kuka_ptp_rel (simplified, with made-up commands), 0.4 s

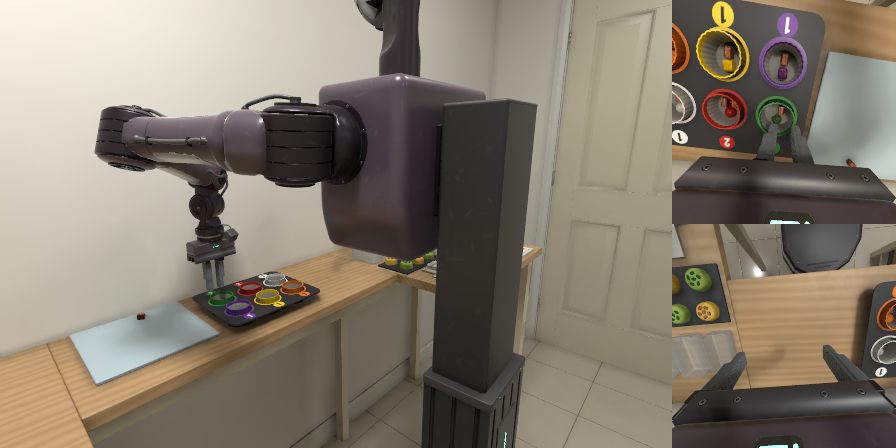R joints 113 61 -120 110 -76 7 139, 445 -300 142, 0 1 -100, 3 100 1, 110. L joints 94 26 -110 84 -72 5 149, 527 126 79, 0 0 -100, -1 100 0, 19. Torso joints 795. Base. Camera -316 565 442, 66 -71 -23, -74 -68 -2

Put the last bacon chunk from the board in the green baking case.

R: PTP_REL {A1 0.04, A2 0.13, A3 -0.02, A4 0.06, A5 -0.01, A6 -0.02, A7 -0.07}
L: PTP_REL {A1 -1.73, A2 3.97, A3 1.52, A4 -12.13, A5 -1.98, A6 1.71, A7 7.14}
L: GRIP(21.1)
